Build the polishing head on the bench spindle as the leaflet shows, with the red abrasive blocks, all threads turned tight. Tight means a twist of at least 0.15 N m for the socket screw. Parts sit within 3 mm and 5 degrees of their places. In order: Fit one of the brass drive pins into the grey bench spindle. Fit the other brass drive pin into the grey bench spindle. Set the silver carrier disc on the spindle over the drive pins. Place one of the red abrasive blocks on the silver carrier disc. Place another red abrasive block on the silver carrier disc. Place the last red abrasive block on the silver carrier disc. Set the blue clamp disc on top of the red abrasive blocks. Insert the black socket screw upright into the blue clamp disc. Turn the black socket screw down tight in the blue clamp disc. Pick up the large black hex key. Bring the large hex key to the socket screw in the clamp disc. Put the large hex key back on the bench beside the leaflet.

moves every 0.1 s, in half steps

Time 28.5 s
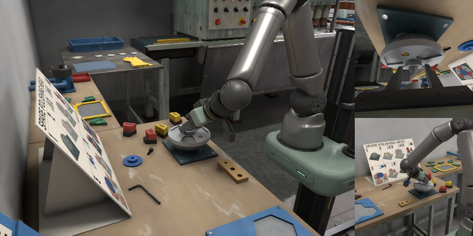C525 R509599449453567557423500436048e581501468

R461460516493510495500
R439478528490516492500
R425500533488518492500
R420514534488518492500
R419520536486518491500e433534518
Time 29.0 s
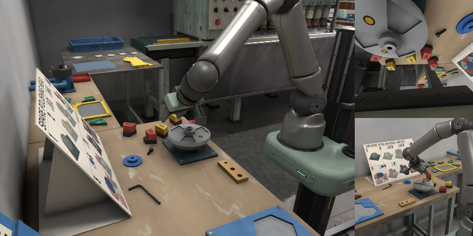C525 R495595455463575556416499446048e573504471

R425524533488518492500e434536519
R433530531489516494500
R452534519492510497500
R475536512496504498500
R493526504
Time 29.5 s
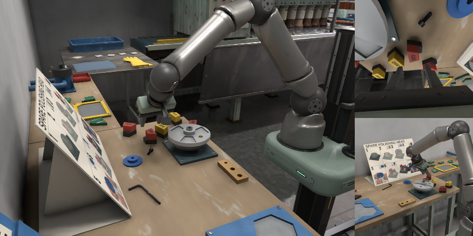C525 R477604462476582552409500458048e559513474

R499512499500500500500
hold
hold
R501518499500500500495
R501536499
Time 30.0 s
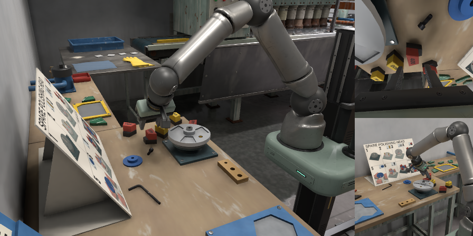C525 R477606462476582552409500458048e557514474

R499538499
R500530500
R500518500
hold
hold
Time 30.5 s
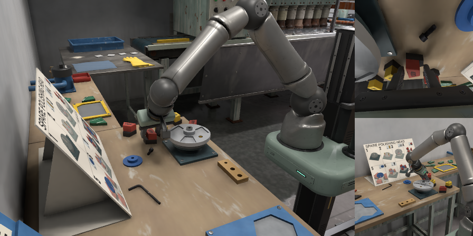C525 R477613462476582552409500458043e555516473

R500500500500500500460
R500500500500500500460
R500500500500500500469
hold
R501496501
R503478500
